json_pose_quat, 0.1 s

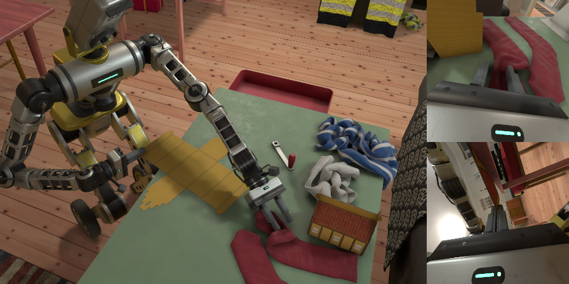R 272 -7 721, 2 100 -1, -14 -1 -99, 1. L 805 119 743, 89 -13 -44, -15 -99 0, 38. Base. Camera 1144 -462 1663, -54 49 -68, 67 74 0
{"right": {"position": [0.272, -0.007, 0.721], "rotation": [0.701, -0.710, 0.055, 0.043], "gripper": 0.001}, "left": {"position": [0.805, 0.119, 0.743], "rotation": [0.040, 0.846, -0.061, 0.529], "gripper": 0.038}, "base": [0.000, 0.000, 0.000]}

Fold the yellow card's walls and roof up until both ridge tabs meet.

{"right": {"rotation": [0.699, -0.712, 0.055, 0.043], "gripper": 0.000}, "left": {"position": [0.805, 0.117, 0.748], "rotation": [0.040, 0.846, -0.060, 0.529]}}
